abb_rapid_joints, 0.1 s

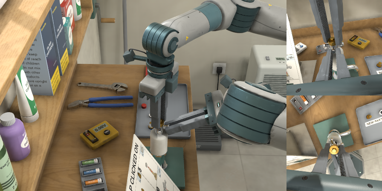R joints 104 1 -90 63 -78 97 -99, 677 61 1046, 0 -1 -100, -32 -95 1, 24. L joints 114 11 -120 127 42 -98 132, 645 57 1018, 89 17 -42, 18 -98 0, 10. Torso joints 640. Base. Camera 554 852 1775, 16 -76 -62, -98 -20 -1
T_ROB_R: MoveAbsJ [104.1,1.3,-89.6,62.5,-78.2,97.2,-99.2], vmax, fine, tool0;
T_ROB_R: g_MoveTo 24.3;
T_ROB_L: MoveAbsJ [113.5,10.9,-119.7,126.9,41.9,-98.0,132.3], vmax, fine, tool0;
T_ROB_L: g_MoveTo 10.3;
Set_torso [640.0];
Set_base [0.0,0.0,0.0];

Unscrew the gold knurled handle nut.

T_ROB_R: MoveAbsJ [103.0,1.4,-87.4,62.9,-80.2,98.4,-136.6], vmax, fine, tool0;
T_ROB_R: g_MoveTo 0.5;
T_ROB_L: MoveAbsJ [113.6,11.0,-119.7,127.0,41.6,-97.8,132.2], vmax, fine, tool0;
T_ROB_L: g_MoveTo 0.0;
Set_base [0.0,0.1,0.0];
